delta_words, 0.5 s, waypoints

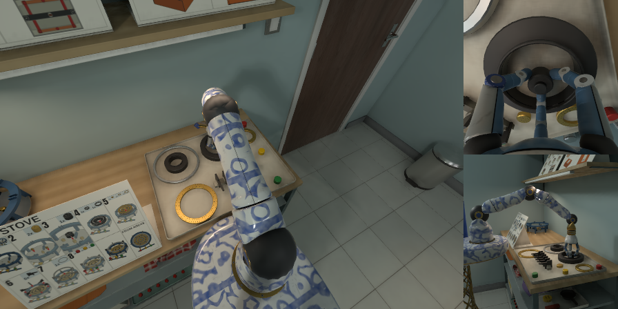R -75 767 665, 0 100 -1, 63 1 78, 35, tips 0 -25 147, 21 13 146, -24 15 146. Base. Camera 1599, 0 79 61, 100 0 0

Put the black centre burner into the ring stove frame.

R left 28 up 40 near 20 ccw 35 close 15t500514495i485490492m516488492
